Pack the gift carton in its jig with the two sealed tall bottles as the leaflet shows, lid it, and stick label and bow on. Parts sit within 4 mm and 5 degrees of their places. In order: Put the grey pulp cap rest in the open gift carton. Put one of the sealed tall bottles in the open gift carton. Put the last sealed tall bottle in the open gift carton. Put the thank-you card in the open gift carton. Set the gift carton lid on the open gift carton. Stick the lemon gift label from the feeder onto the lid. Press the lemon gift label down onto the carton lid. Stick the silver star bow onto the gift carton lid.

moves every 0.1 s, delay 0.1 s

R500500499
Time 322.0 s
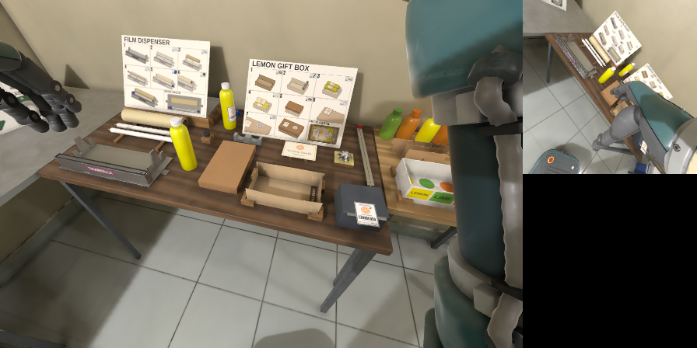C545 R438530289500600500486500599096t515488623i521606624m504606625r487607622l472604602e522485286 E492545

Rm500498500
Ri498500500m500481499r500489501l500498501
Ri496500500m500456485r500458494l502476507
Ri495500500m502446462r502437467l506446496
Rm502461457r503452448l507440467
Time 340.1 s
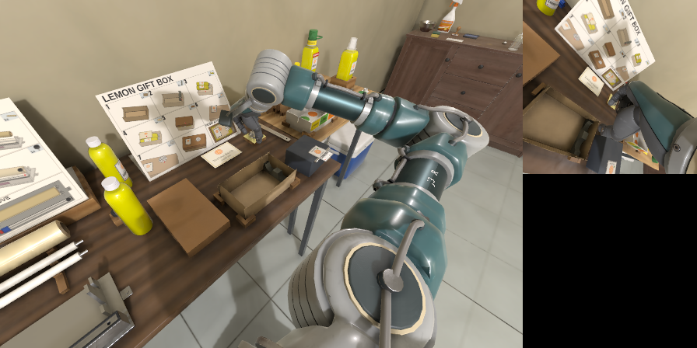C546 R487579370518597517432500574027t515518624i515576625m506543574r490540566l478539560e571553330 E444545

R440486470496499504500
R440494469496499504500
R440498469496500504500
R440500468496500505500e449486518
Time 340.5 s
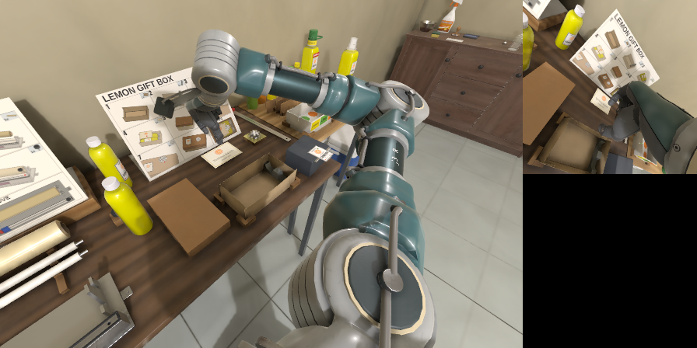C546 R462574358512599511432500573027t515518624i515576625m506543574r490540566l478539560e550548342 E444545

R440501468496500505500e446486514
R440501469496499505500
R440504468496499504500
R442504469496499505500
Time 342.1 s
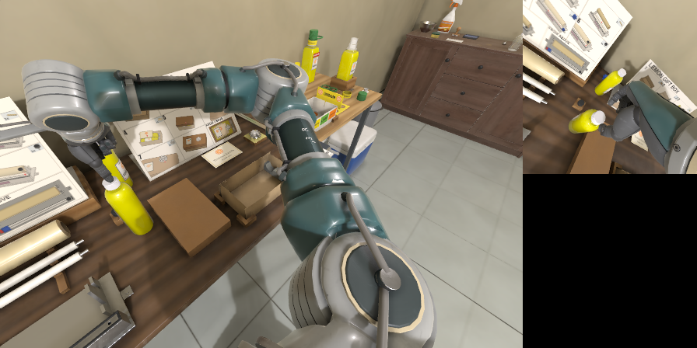C546 R414579333500600500431500572027t515518624i515576625m506543574r490540566l479539560e508543346 E444545

R501517497
R500515498
R500513499
R501507499
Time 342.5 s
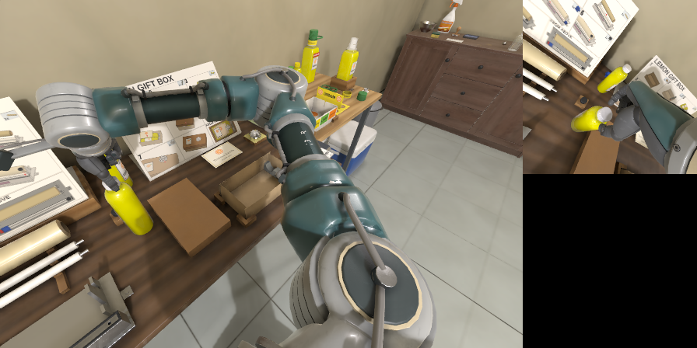C546 R414586333500600500431500572027t515518624i515576625m506543574r490540566l479539560e508546346 E444545

R501502499
hold
hold
Rt500505500i500495500
hold
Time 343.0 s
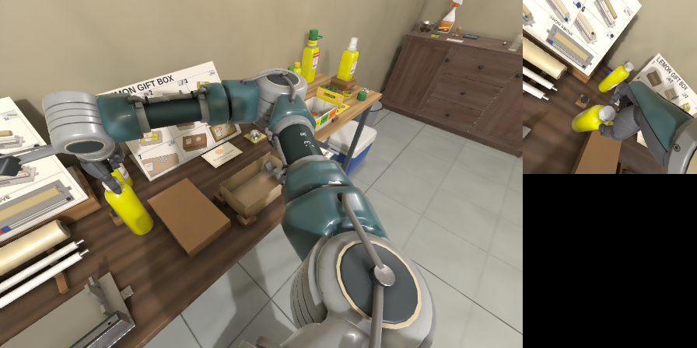C546 R414587333500600500431500572027t515518624i515576625m506543574r490540566l479539560e508546347 E444545

Rt500505500i500495500
Rt500504500i500495500
Rt500504500i500495500
Rt500504500i500495500
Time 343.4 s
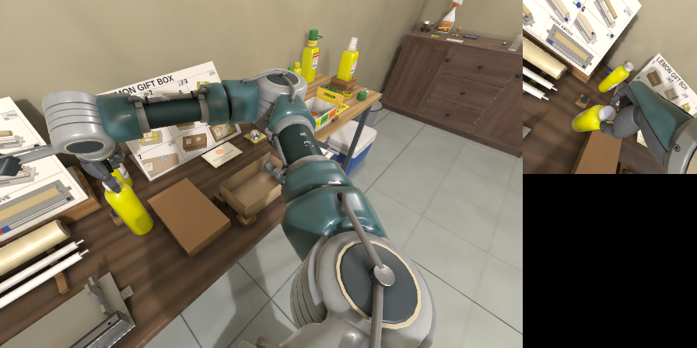C546 R414587333500600500431500572018t515524624i515569625m506543574r490540566l479539560e508546347 E444545

Rt500505500i500495500
Rt501507498i501493498
Rt502522493i503478492m500500498r500501498l500500498
Rt504536485i506466484m500500497r500500497l501500497
R500493498t505539483i507464482m500500497r500500497
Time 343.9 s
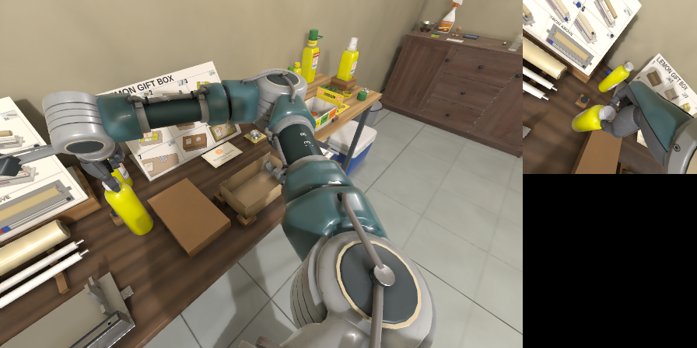C546 R414587333500600500431500572013t515527624i515565625m506543572r490541564l479539558e508546347 E444545

R500483498i507463482m500500497r500500497l501501497
R500468499m500500497r500500497
R501454499m500500497r500500497l500500498e500481498
R508448500i507463481m500500497r500500497l500500498e505478498
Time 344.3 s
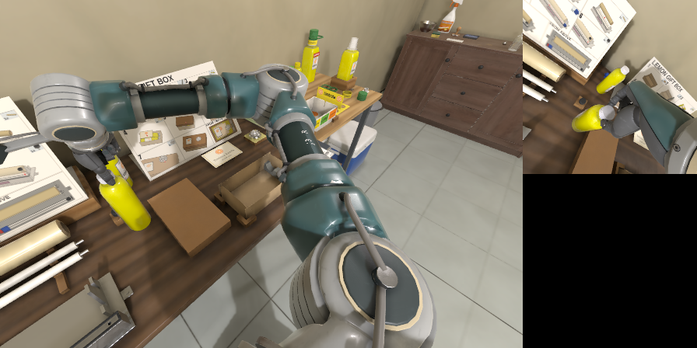C546 R414577333500600500431500572012t515528624i516566625m507543568r490540560l479540555e508542346 E444545

R519449503e515480499
R534461507m500500497r500501498l500501498
R548476511
R555490513
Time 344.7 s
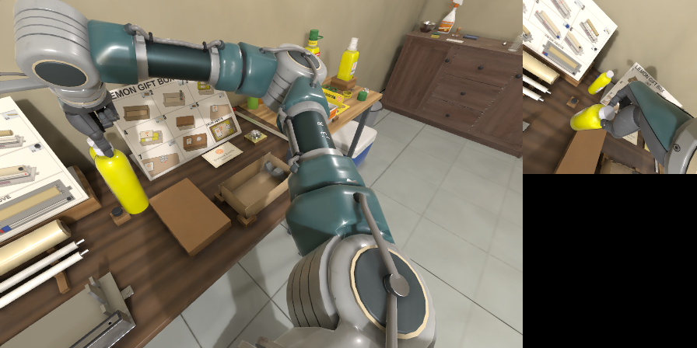C546 R427561336500600501431499572012t515528624i515565625m507543565r490541558l479541552e519537346 E444545

R557496513m500501498r499501499l500501499
R556498513
R556497512499501500500
R557497513t504538482m500501499r500501499
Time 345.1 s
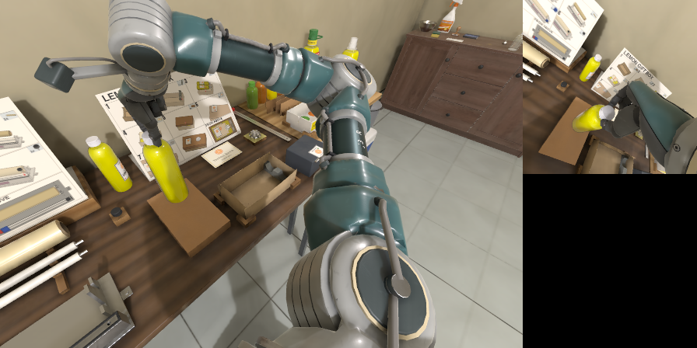C546 R449561341500600500431500572013t515528624i515565625m507544563r490542557l478542551e542542344 E444545

R557498513
R557498513500500499500
R557498513
R555499513
